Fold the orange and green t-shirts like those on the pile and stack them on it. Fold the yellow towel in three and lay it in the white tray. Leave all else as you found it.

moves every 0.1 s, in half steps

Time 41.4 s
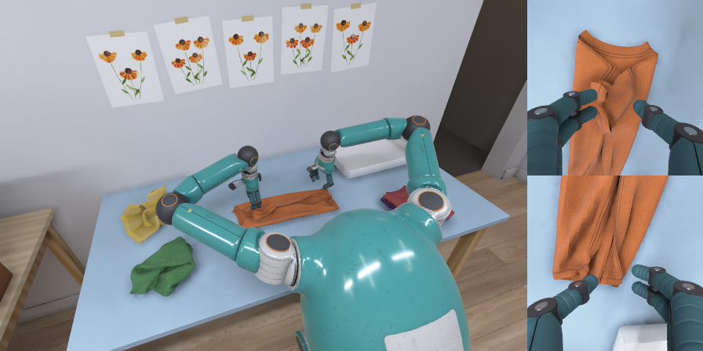C537 R551687480495598519448481583041t500470646i512528647m488528647e629623471 L478687456497599513463487592043t500531646i512470647m488470647e428635395

R522524505489512498500i500503500m500503500 L480524504494502499500t500503500i500497500m500497500
R519522504489512498500t500497500i500504500m500504500 L480524504491502498500t500508500i500492500m500492500
R517522504489512498500 L480524504491502498500t500503500i500497500m500497500
R515520505489512498500t500496500i500504500m500504500 L482524504493502497500t500509500i500491500m500491500
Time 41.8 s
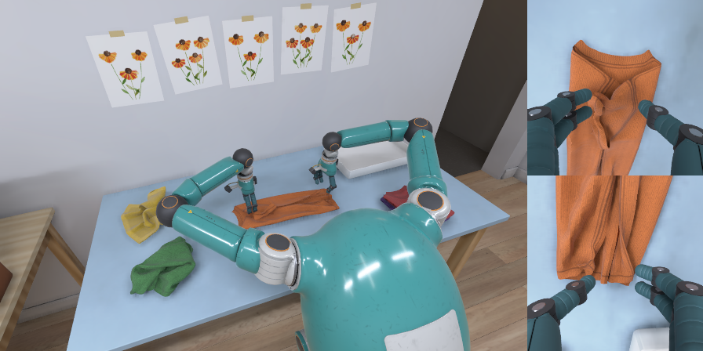C537 R555692480497599512455488588047t500468646i512532647m488532647e631626471 L474691456498600508464492593055t500537646i512465647m488465647e428638394

R515520505487512499500 L486522503493502497500t500503500i500496500m500497500
R513518503487512499500t500495500i500504500m500504500 L488518503494502499500t500510500i500490500m500490500
R509518502489512496500 L490518502494502499500t500503500i500496500m500496500
R507518503491510498500t500496500i500504500m500504500 L494520501494502499500t500508500i500492500m500491500
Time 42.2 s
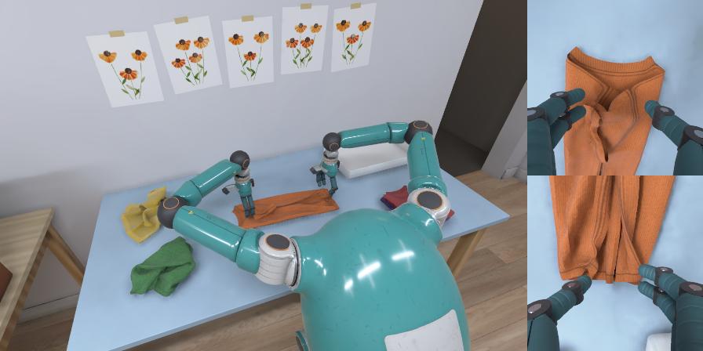C537 R558696481500600503464497593056t500463646i512536647m488536647e632628472 L471696457500600502465498594071t500545646i512456647m488457647e428640395

R503520503494508499500 L496522499496502499500
R502524502496508499500 L498526498498504498500
R502528500 L498530500
R500522500500504500500 L498524500500504500500
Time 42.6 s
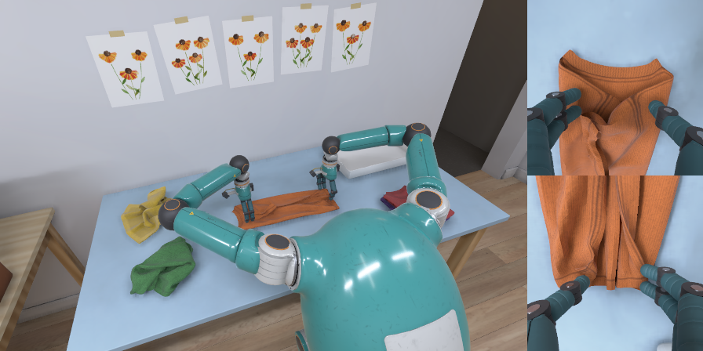C537 R559701481500600500468500595060t500461646i512538647m488538647e632631473 L471702457500600500467500594081t500549646i512452647m488451647e428642396

R502516500 L498516500500504500500
R502508500 L500510500
hold
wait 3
R500502500 L500502500
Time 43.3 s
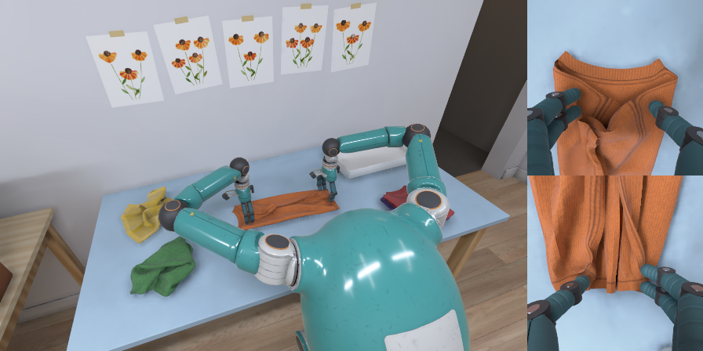C537 R559703481500600500469500595060t500461646i512538647m488538647e632632473 L471704457500600500469500595081t500550646i512452647m488451647e428643396

R500504500
R500504500 L500504500
R500504500 L500504500
R500504500 L500504500
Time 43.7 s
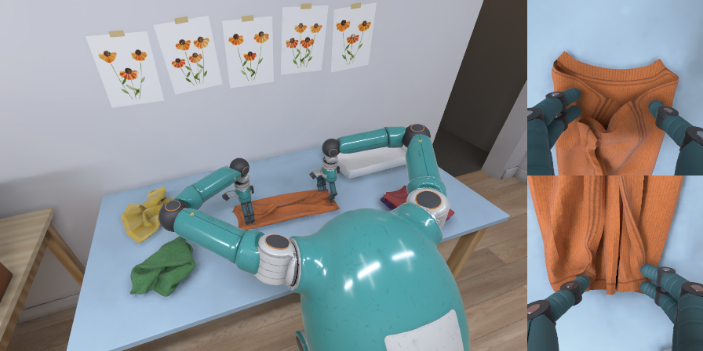C537 R559704481500600500469500595060t500461646i512538647m488538647e632632473 L471705457500600500469500595081t500550646i512452647m488451647e428644396

R500504500 L500504500
R500504500 L500504500
R498504502t500497500i500503500m500503500 L500504500t500503500i500497500m500498500
R499504504
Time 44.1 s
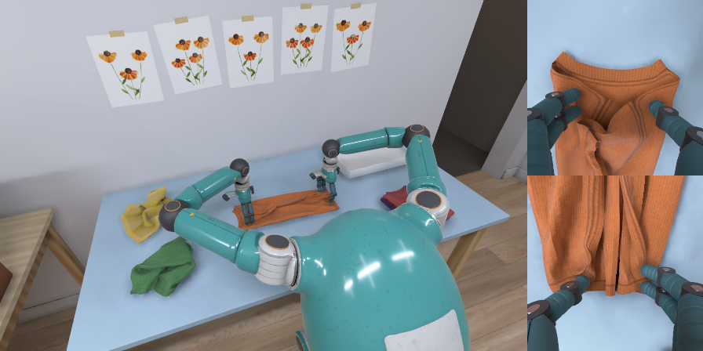C537 R559705481500600500469500595060t500461646i512538647m488538647e632633473 L471705457500600500469500595082t500550646i512451647m488451647e428644396

R499504504t500495500i500505500m500506500 Lt500505499i500494499m500495499
R499504504m500504500 L500504498i500493499m500495499
R497504507t500495500i500505500m500505500 Lt500506499i500491499m500493499
R497504507 L500502498t500505500m500494500
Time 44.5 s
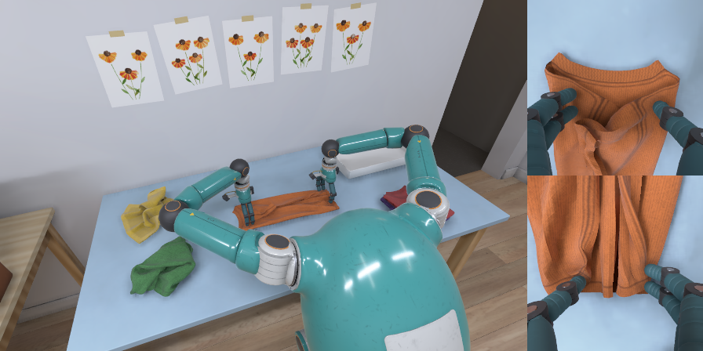C537 R558705482500600500469500595071t500455646i512543647m488544647e631633473 L471705457500600500469500595092t500555645i512446646m488446646e428644396

R499504504t500493499i500506500m500505500 Lt500507500i500492499m500492500
R499502504t500494499 Li500493499
R499502504t500492499i500506500m500505500 L502504498t500505500i500493500m500493500
R499502504t500493500 Lt500504500
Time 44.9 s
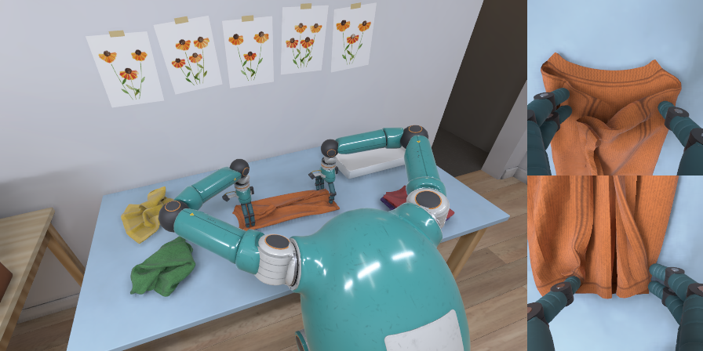C537 R558706483500600500469500595083t500448645i512549647m488549647e631634474 L471706456500600500469500595106t500561645i512438646m488439646e428644395

R497502505t500492500i500505500m500506500 Lt500505500i500494500m500494500
R497502507t500494500 Lt500504500
Rt500493499i500505500m500506500 Lt500506499i500495500m500495499
R499502504
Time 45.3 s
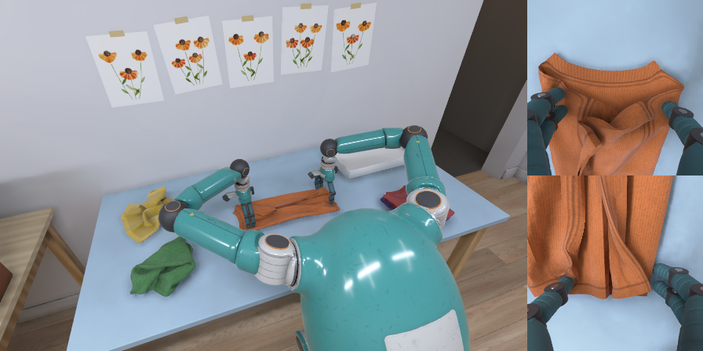C537 R558706484500600500469500595097t500440645i512554647m488555647e630634474 L471706456500600500469500595116t500567645i512433646m488434646e428644395

R497504505t500493499i500506500m500505500 Lt500507499i500495500m500494499
R497502507
Lt500501500i500498500m500497500
R500502502 Lt500496501i500501500m500500501
